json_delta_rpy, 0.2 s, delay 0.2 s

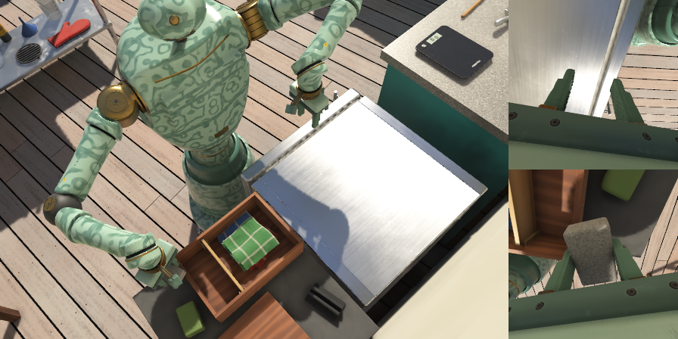R 477 -405 130, 1 1 -100, 41 -91 -1, 49. L 397 179 212, 0 0 -100, -100 -1 0, 50. Base. Camera 901 -306 1177, -43 23 -87, 62 77 -10

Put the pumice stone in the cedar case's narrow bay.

{"right": {"position": {"x": 0.9, "y": 11.0, "z": 1.6}, "rotation": {"roll": 0.0, "pitch": 0.2, "yaw": 8.3}, "grip": 0.42}}
